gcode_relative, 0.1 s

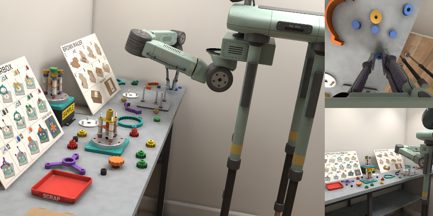R 477 -314 38, 0 0 -100, -96 -29 0, 17. Base. Camera 110 1742 600, 18 -93 -31, -97 -22 10

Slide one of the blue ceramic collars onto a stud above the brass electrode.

G91 G1 X0.0 Y6.2 Z14.6 A0.0 B0.0 C-0.5 S12.0
